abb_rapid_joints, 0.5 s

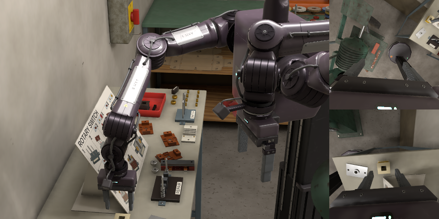R joints 87 -4 -122 57 -61 14 -92, 536 12 89, -1 0 -100, 92 -38 0, 62. L joints 28 139 -9 132 -76 48 121, 286 387 446, 0 0 -100, 0 -100 0, 110. Torso joints 880. Base. Camera 713 1214 1068, -23 -85 -47, -96 27 -2
T_ROB_R: MoveAbsJ [86.7,-4.0,-122.2,57.3,-60.8,13.8,-91.6], vmax, fine, tool0;
T_ROB_R: g_MoveTo 61.8;
T_ROB_L: MoveAbsJ [28.3,138.7,-9.1,131.7,-76.1,48.0,121.2], vmax, fine, tool0;
T_ROB_L: g_MoveTo 110.0;
Set_torso [880.2];
Set_base [0.0,0.0,0.0];

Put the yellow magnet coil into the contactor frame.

T_ROB_R: MoveAbsJ [84.2,-5.2,-123.6,54.1,-59.0,13.6,-92.6], vmax, fine, tool0;
T_ROB_L: MoveAbsJ [28.3,138.7,-9.1,131.6,-76.1,48.0,121.2], vmax, fine, tool0;
Set_base [-0.1,-0.2,0.0];
